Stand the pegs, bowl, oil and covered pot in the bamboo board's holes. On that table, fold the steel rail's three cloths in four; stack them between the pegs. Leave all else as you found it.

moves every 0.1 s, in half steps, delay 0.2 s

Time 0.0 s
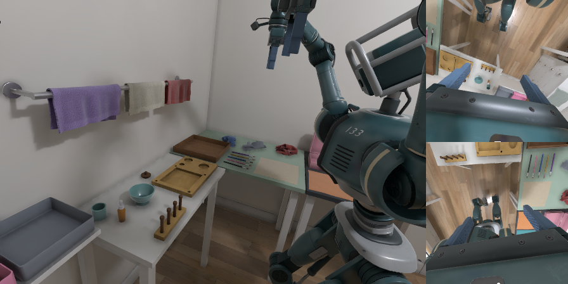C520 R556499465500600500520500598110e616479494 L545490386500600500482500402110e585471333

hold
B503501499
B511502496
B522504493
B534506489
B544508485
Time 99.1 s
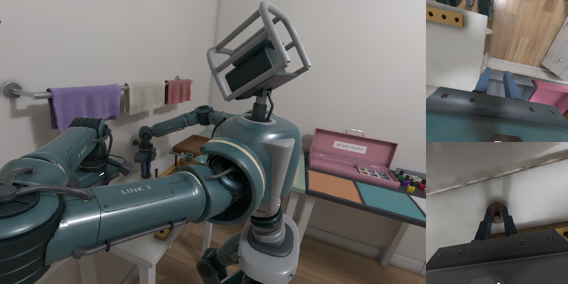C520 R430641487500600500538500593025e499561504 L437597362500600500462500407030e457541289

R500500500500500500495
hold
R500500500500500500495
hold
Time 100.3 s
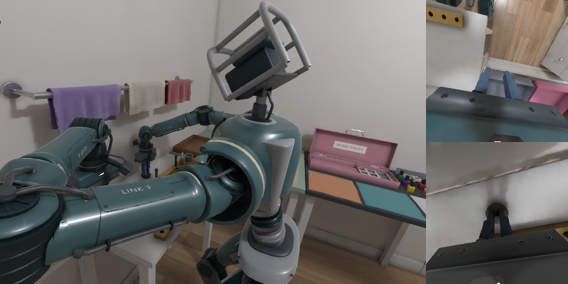C520 R430641487500600500538500593013e499560505 L437597362500600500462500407030e457541290

R524462512500506500500e523468522 Le500500500
R543466522500510500500
R560468527500510500500
R569468527500510500500
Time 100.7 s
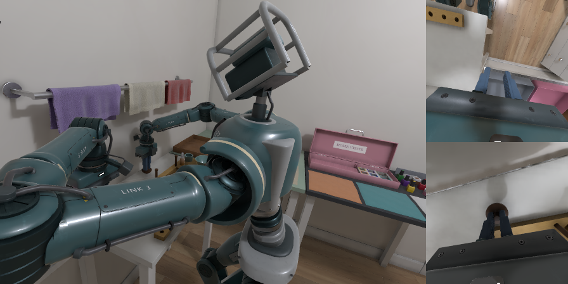C520 R433633489500600500539500592013e502556507 L437597362501600500462500407030e457541289

R572464516499510498500
R573460505499510498500
R574456495502512499500
R575456492502512499500
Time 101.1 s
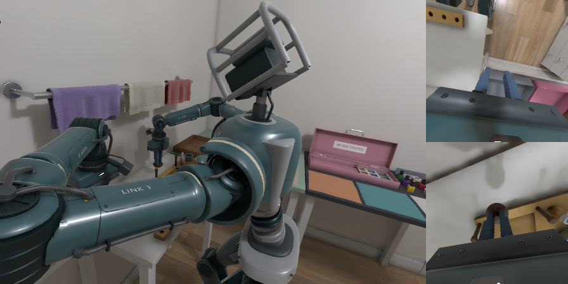C520 R446626494499600500546500589013e515550516 L437597362501600500462500407030e457541289

R569462498499512498500
R560472507499514498500
R553480528499518498500
R549486551500518500500
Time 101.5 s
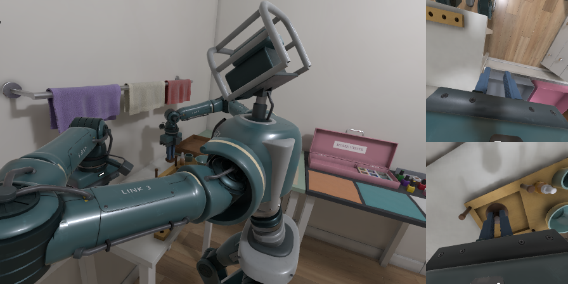C520 R461617493499600501554500584013e529546522 L437597362501600500462500407030e457541289

R551490570500518500500e573502514
R550492582500520500500
R545496585499520498500
R536500585499518498500
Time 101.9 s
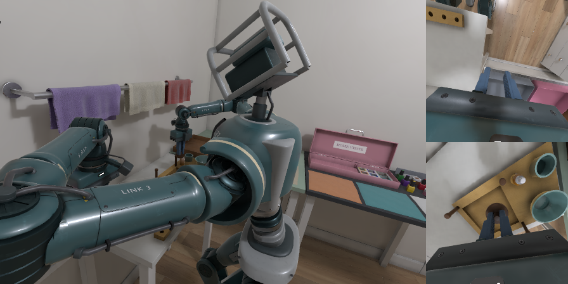C520 R472614502499600500564500577013e543546526 L437597362501600500462500407030e457541289

R522502588500516500500
R509506590502514499500
R500510581502512499500
R493516569500510500500
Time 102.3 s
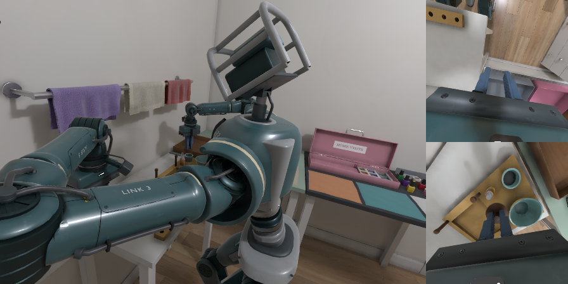C520 R480613520500600499574501567013e555549527 L437597362500600500462500407030e457541289

R494524548501508502500
R496532531
R497532515e491502500
R498526505e491500500
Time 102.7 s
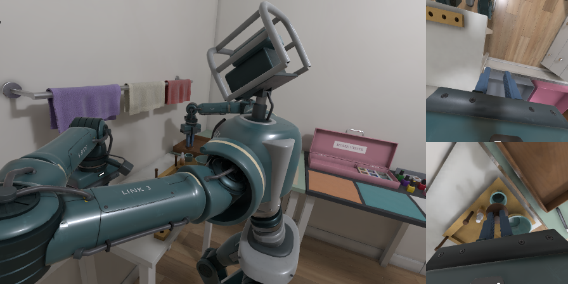C520 R480617535500600500579500562013e554550527 L437597362500600500462500407030e457541289

R500516500e496498500
R500506500
R500500500
hold
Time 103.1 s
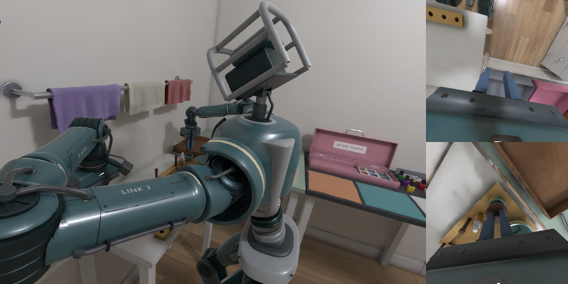C520 R480622537500600500579500561013e553551527 L437597362500600500462500407030e457541290

R500500500
R502508499
R502516499
R502520499
R500520500
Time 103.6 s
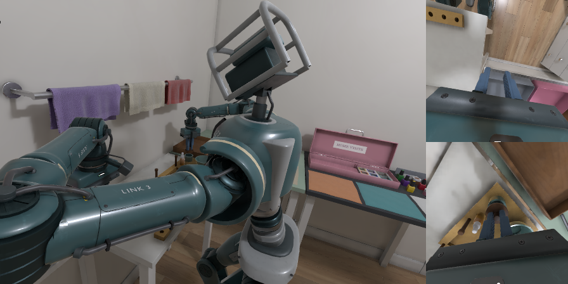C520 R480624537500600500579500561013e553551527 L437597362500600500462500407030e457541290

R500518500
R500516500
R500512500
R500510500
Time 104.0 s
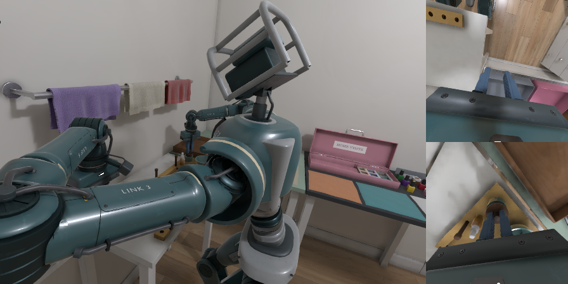C520 R480627537500600500579500561013e552552527 L437597362500600500462500407030e457541289

hold
R500502500
hold
hold
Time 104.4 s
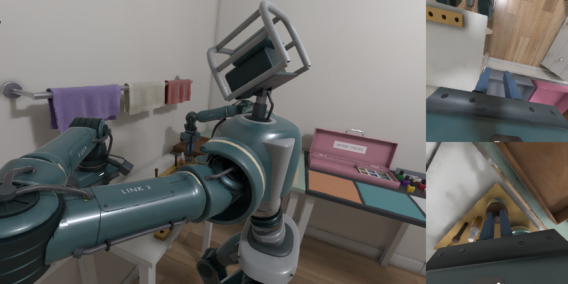C520 R480629537500600500579500561013e551552527 L437597362500600500462500407030e457541289

R500504500
R500508500
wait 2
R500504500
R500508500
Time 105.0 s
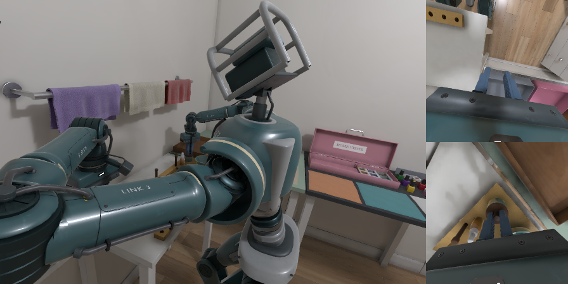C520 R480630537500600500579500561013e551553527 L437597362500600500462500407030e457541289

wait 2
R500506500500500500540
R500506500500500500540
R500500500500500500537
R501496502
R501484502
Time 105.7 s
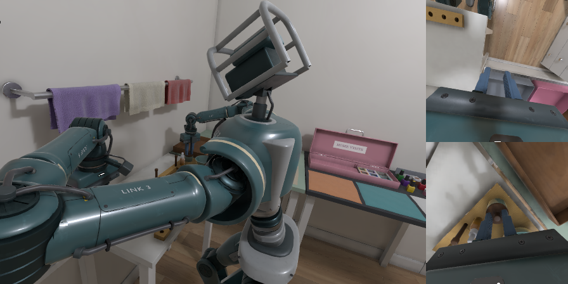C520 R480631537500600500579500561026e551553527 L437597362501600500462500407030e457541289

R500472500
R499460498
R499452498
R502448495499504498500
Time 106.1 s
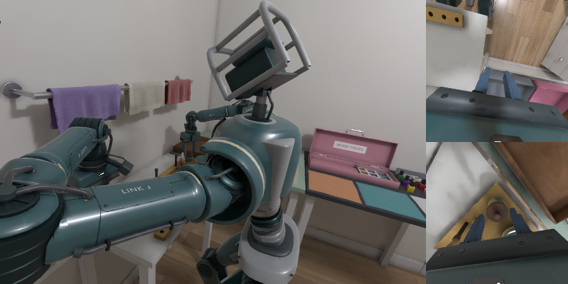C520 R480628537500600500579500561055e552552527 L437597362500600500462500407030e457541290

R505448488499512498500
R512450471500518500500
R518454452500520500500
R524456431500522500500
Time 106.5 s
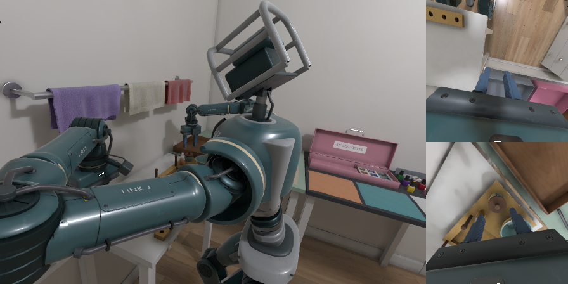C520 R480617536500600500581500558055e554550527 L437597362500600500462500407030e457541289

R528458420499522498500
R526466425499518498500
R519476442500514500500
R510490468
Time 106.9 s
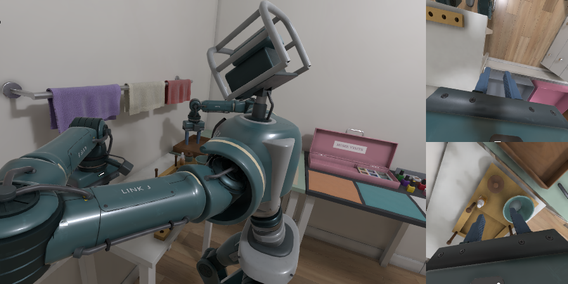C520 R485608523500600500589500545055e560549527 L437597362501600500462500407030e457541290

R503496489
R502500499497500499500
hold
hold
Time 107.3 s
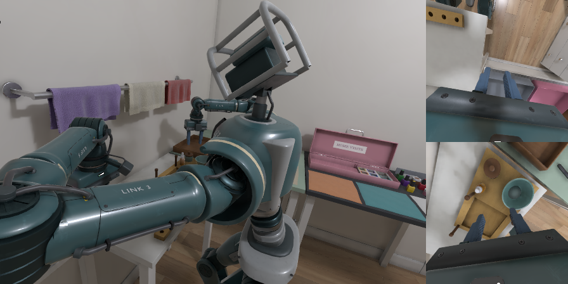C520 R487604515500600501592500539055e562549526 L437597362501600500462500407030e457541290

hold
R500492500e497484499 L500492500e500494500
R500478500e497470499 L500478500e500480500
R498462501e498460501 L500462500e500464500
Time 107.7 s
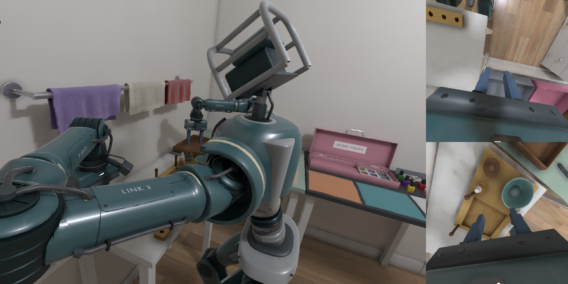C520 R487604515500600500592500539055e562549526 L437597362500600500462500407030e457541290

R500452500e498454501 L500452500e500454500
R500444500e500450500 L500444500e500448500
R500446500e500450500 L500446500e500450500
R500448500e500452500 L500448500e500452500
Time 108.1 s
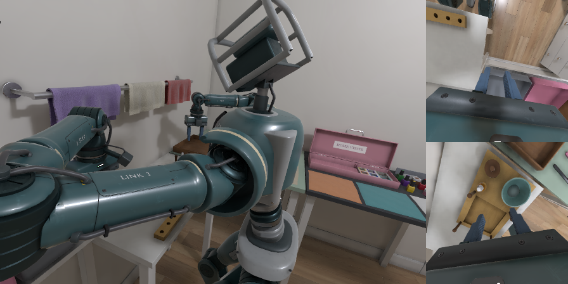C520 R487597515500600500592500539055e562541526 L437590362501600500462500407030e457534290

R500454500e500454500 L500452500e500454500
R500456500e500454500 L500454500e500454500
R500456500e500454500 L500456500e500454500
R500458500e500456500 L500460500e500456500
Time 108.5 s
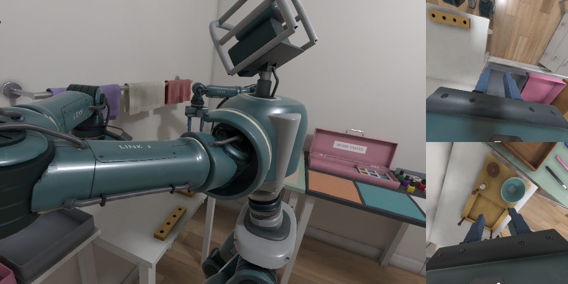C520 R487586515500600500592500539055e562531526 L437578362500600500462500407030e457524290

R500470500e498460501 L500470500e500460500
R500484500e498474501 L500484500e500474500
hold
hold
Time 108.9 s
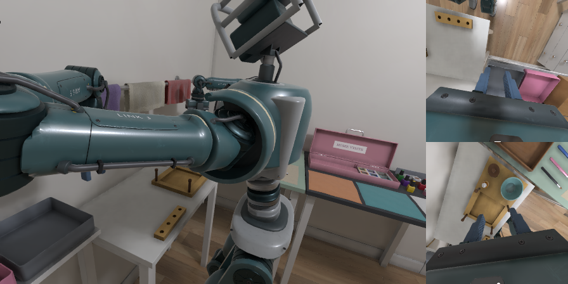C520 R487577515500600500592500539055e562522526 L437570362500600500462500407030e457515290

hold
hold
R499490498500504500500 L502494504502494499525
R498480496498508501500 L504488507502486499500
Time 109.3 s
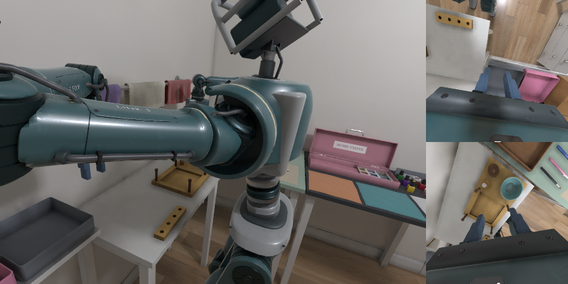C520 R487577515500600500592500539055e562521526 L437570362500600500462500407030e457514290

R498470492496514502500 L505482513503478496500
R497462490494516501500 L506478520503472496500
R494458489495518503500 L508474523504468495500
R494458489496518502500 L509474525504468495500
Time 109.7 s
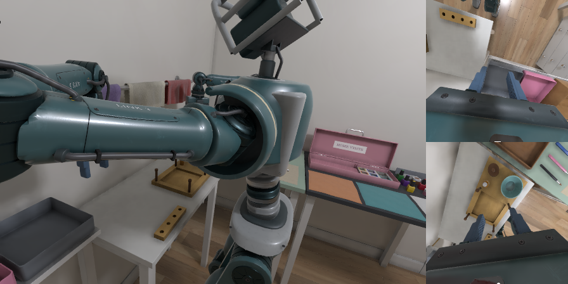C520 R487573514499600498594501534055e562520526 L438567363502600501471501404049e456513290

R494458489496518502500 L510474527504468495500
R494458489494518501500 L509474529505468497500
R492460489494520501500 L507474530505468497500
R492460489494520501500 L508472532504468495500
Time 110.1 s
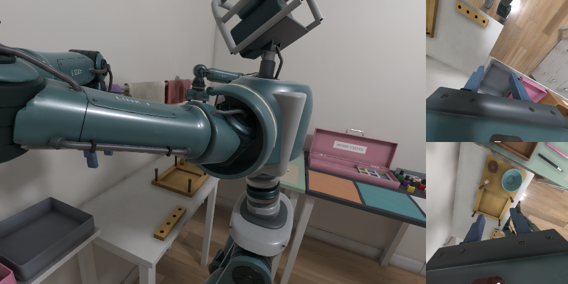C520 R486564512497600495598503521055e561518526 L439562368504600504494504400055e454510293

R492460489495518503500 L509472534504468495500e493472522
R492460489495518503500 L510472536503468496500
R492460489496518502500 L511472537503468496500
R490460489495518503500 L509472538504468495500
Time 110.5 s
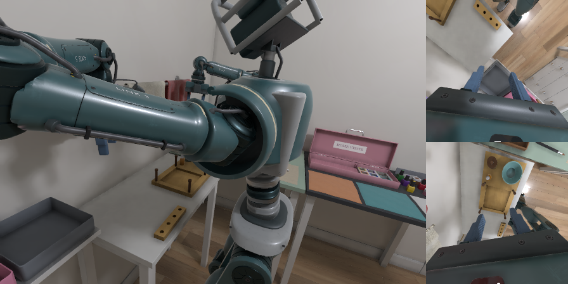C520 R484556509495600491600506507055e560516526 L441556375505600508518507402055e453505297

R490460489495518503500e494480497 L507470539504468495500
R490462489494518501500 L509470543504468495500
R489462488494518501500 L508470545505468497500
R489462488495518503500 L508470545505468497500
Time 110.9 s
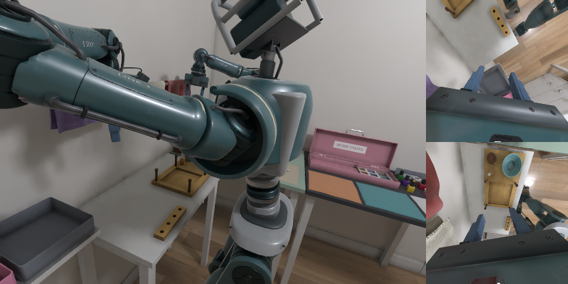C520 R482547507492599489600507493055e558513525 L443550383505599511541508409055e451500303

R487460489496518502500 L508470545504470495500
R487462489496520502500 L508468545504470495500
R486462487495520503500 L507468548504468495500e501468536
R487462489495518503500 L507468548504468495500e504464538
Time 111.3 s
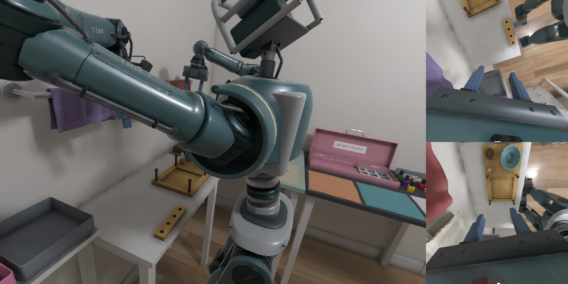C520 R480539504489598486598508480055e556510525 L444544393504599515561510421055e449494310

R487462489494516501500 L506470551504468495500
R485462488494514501500 L506470551505468497500
R478460489492508502500 L506468551505468497500
R473456487492502502500 L505466552504470495500
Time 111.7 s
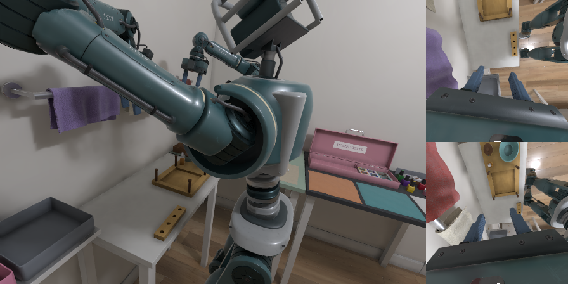C520 R477531502486598484594508467055e553506524 L446537403503598519578509438055e450487318

R465454489489500501500 L506466554504472495500
R458456493489500501500e462468484 L505466556504478495500
R454460495490500503500 L501462565506488494500
R452464496492500502500 L497458576508496494500
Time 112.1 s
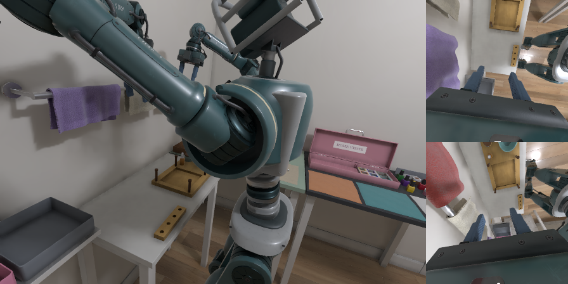C520 R471522499484596479592507463055e547502522 L447530414501598522590509457055e451482327

R454474499491498500500 L491456586508500494500e503488575
R456486503491498500500 L485454592509500495500
R461494507 L479458593509500495500
R463498508497500499500 L474466588508502494500
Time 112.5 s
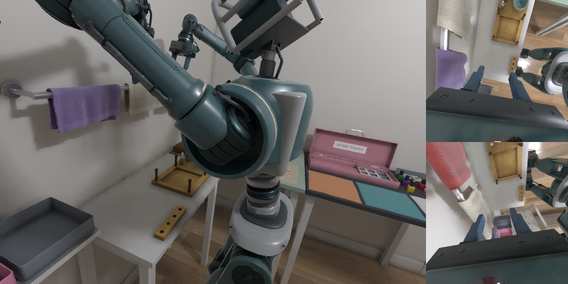C520 R461514499484595472593505462055e538496518 L446522430504596526593507463055e451478341

R463502508 L467478574508502494500
R463504508499500498500 L462488561506500494500
R463506508500500496500 L459496551504498495500
R464506510 L457504547501500497500
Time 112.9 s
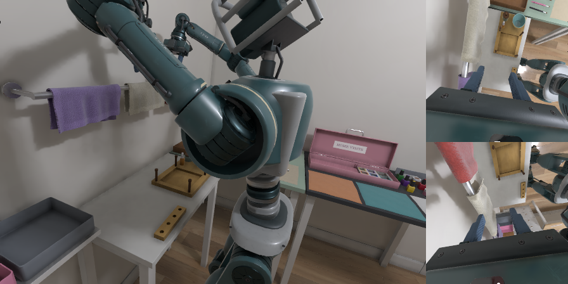C520 R453514500484594469593503463055e530495515 L441514448508595531592505462055e452480359

R464510512499502498500 L451512544500500496500
R464514512499502498500 L449516540498500496500
R470514511499500498500 L455516531498498496500
R479512507 L465514519
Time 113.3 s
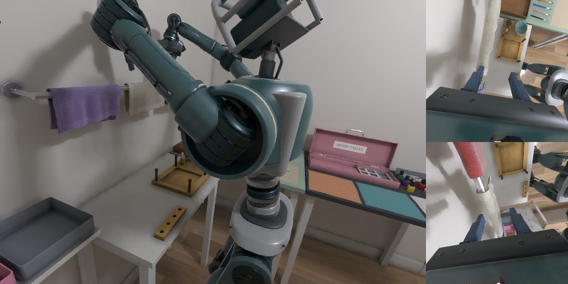C520 R446515502486594469593501463055e521495511 L432515458511594532593502462055e453486374

R490506503 L480508509
L494502501500500500500
hold
hold
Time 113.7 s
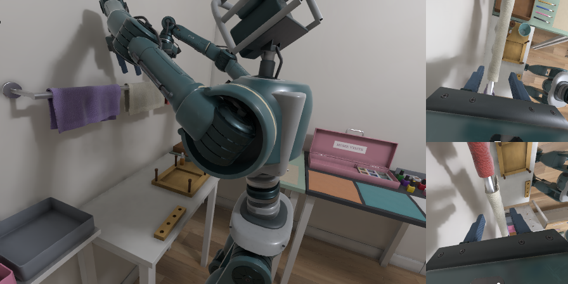C520 R441518504487594468593500463055e516495509 L425518463513594532593500463055e457493387

R499508503500500500487 L498508501500500500494
R499516503 L498518501
R500530504 L498530501500500500494
R500536504 L497536499500500500493
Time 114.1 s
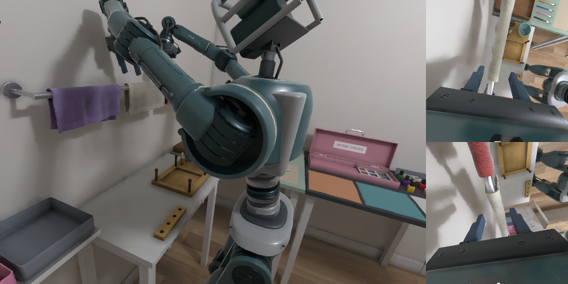C520 R441518504487594468593500463053e516496509 L425518463513594531593500463053e457493387

R500540504 L497540499
R500540504 L497540499
R499532503 L497534499
R499522503e505502504 L497524499
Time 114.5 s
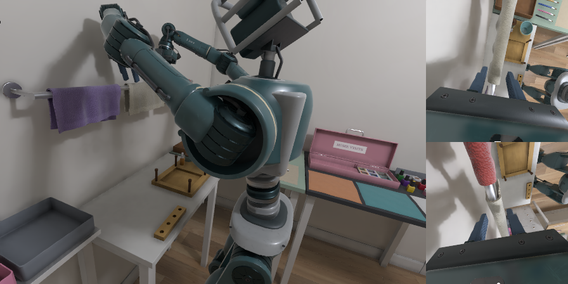C520 R441525505487594468593500463042e518499512 L424525463513594531593500463042e453494382

R500512500 L500512500
hold
R500500500
hold
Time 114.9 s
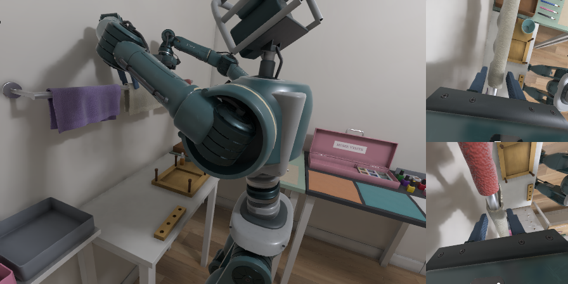C520 R441531505487594469593500463042e520501513 L424531462513594531593500463042e450496380

R500500500499500498497 L500500500501500502497
hold
R500500500500500500497 L500498500500500500497
hold
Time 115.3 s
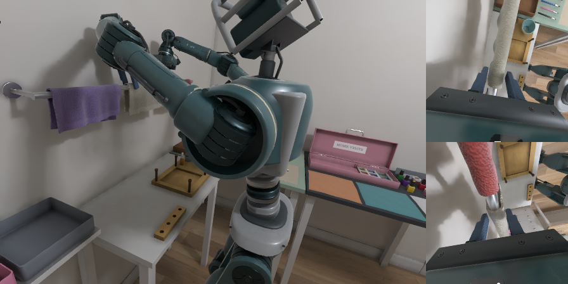C520 R441531506488594468593499463039e519501513 L424531463512594532593500463039e450496380

R500500500500500500497 L501500502500500500497
hold
R500500500500500500497 L499500498500500500497
R500500500
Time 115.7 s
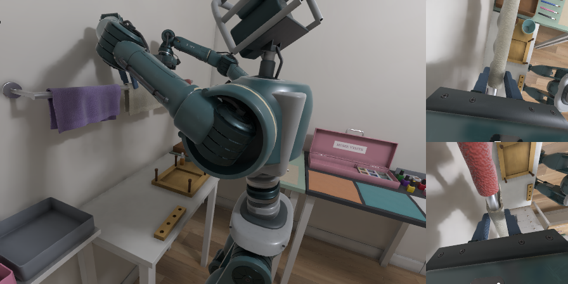C520 R441531506488594468593499463033e519501513 L424531463512594532593500463033e450496380

R500500500500500500497 L500500500500500500497
hold
R500500500500500500497 L500500500500500500497
hold
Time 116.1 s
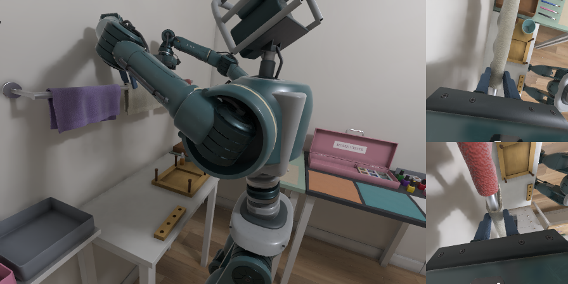C520 R441531505488594468593499463027e519501513 L424531462513594532593500463027e450496380

R498500501500500500497 L500500500500500500497
hold
hold
hold
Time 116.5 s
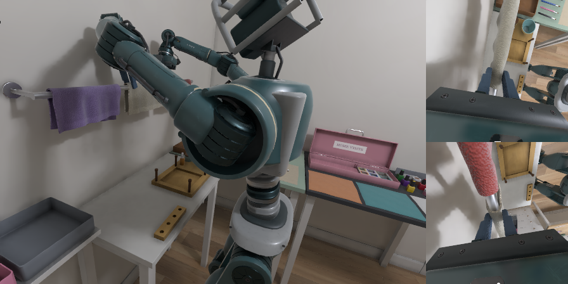C520 R441531505488594468593499463024e519501513 L424531462512594532593500463024e450496380

R500498500 L500498500
R498494501 L500494500
R498492501 L500492500
R500492500 L500492500
R500492500501500502497 L500494500502500499497
R500492500 L500494500
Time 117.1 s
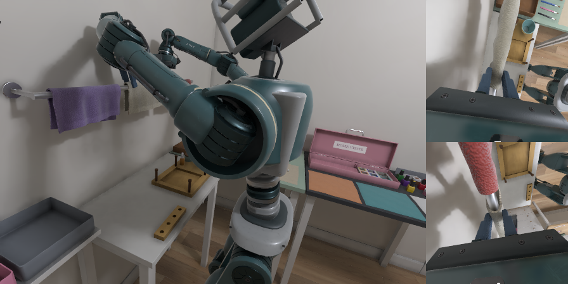C520 R441530506488594468593499463023e519500513 L424530462512594532593500463023e450495380

R500494500 L500494500500500500500
R500496500500500500497 L500494500
R500496500 L500496500500500500497
R500498500500500500497 L500496500
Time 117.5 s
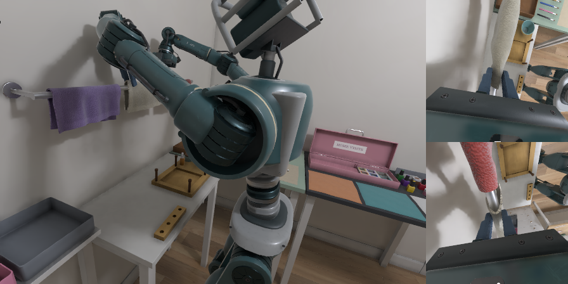C520 R441528505487594468593500463020e519500512 L424528462513594532593500463022e451495380

R500496500 L500498500500502500497
R500498500499500498497 L500498500
L501500502500500500497
R500502500500500500497
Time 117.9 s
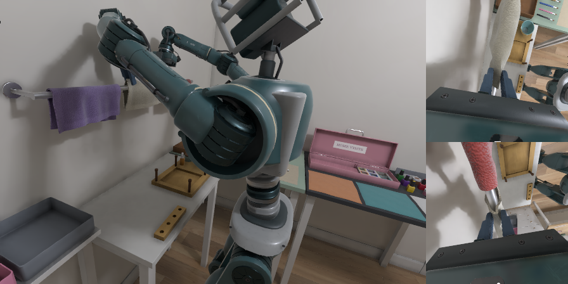C520 R441527505487594468593500463016e519499512 L424527462513594532592500462017e451495380

L501502502500500500497
R500502500500500500497
L500502500499500498497
hold
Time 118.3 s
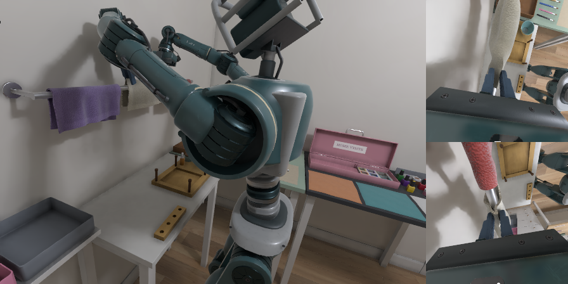C520 R441527505487594468593500463013e519499512 L424527462513594532593501462014e451495381

R499504503500500500497 L500504500500500500497
hold
hold
R496506502499502498497 L497506504497500499500
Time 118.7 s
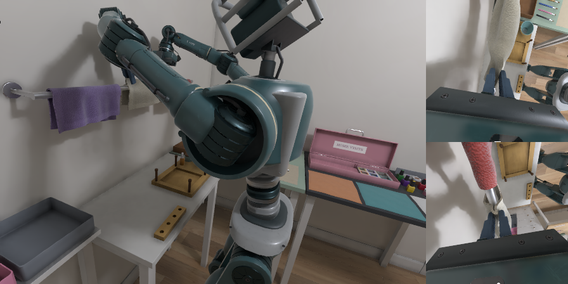C520 R441526505487594468593500463010e519499512 L424527462513594533593501462010e451494381

hold
L497508504500500500497
L496508502500500500500
hold
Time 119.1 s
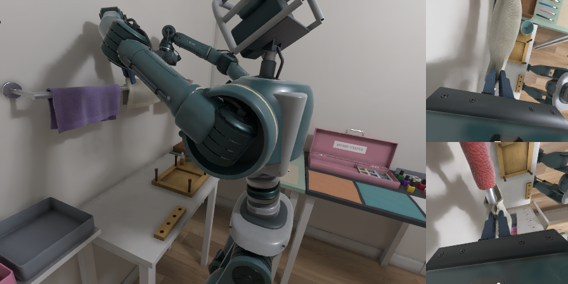C520 R442526505488594468593499462007e518499512 L424526462513594532593500462008e452495381

hold
L494508501
R495508503
hold
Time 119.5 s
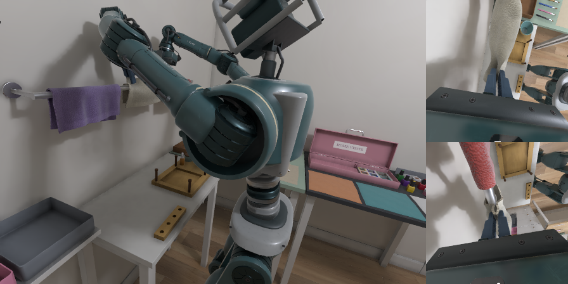C520 R442526505488594468593499462007e518499512 L424526462513594532593500462007e452494381

hold
hold
hold
hold
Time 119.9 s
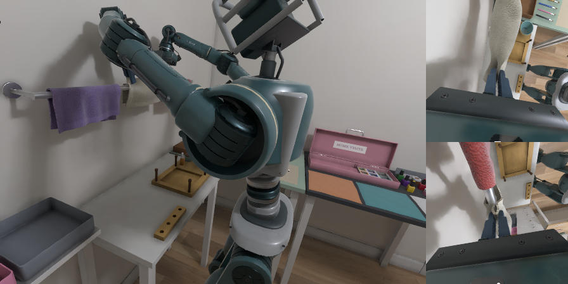C520 R442526505488594468593499462007e518499512 L424526462513594532593500462007e452494381

hold
R495506503 L494506501
R495504503
R495502503 L494504501
R495500503 L494502501
R495500503 L495500503
R496498502 L496498502
R496498502 L498496501
R498496501 L498494501
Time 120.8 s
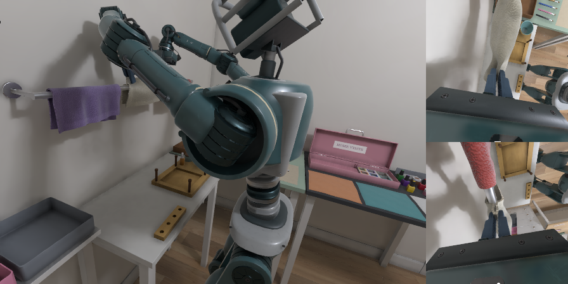C520 R441526505488594468593499462007e518499511 L424526462513594532593500462006e452494382

R498492501 L498492501
R500486500 L500488500
R500482500 L500482500
R500480500 L500480500
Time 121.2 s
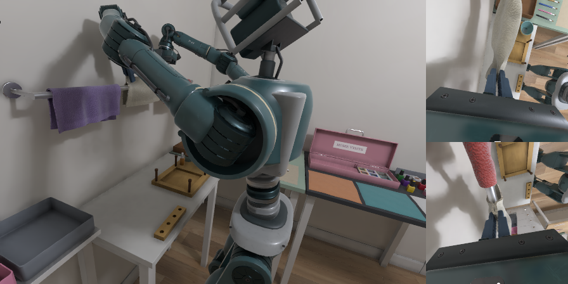C520 R441525506488594468592499462006e518498511 L424525462513594532593500462006e453494382

R500486500 L500486500
hold
hold
hold
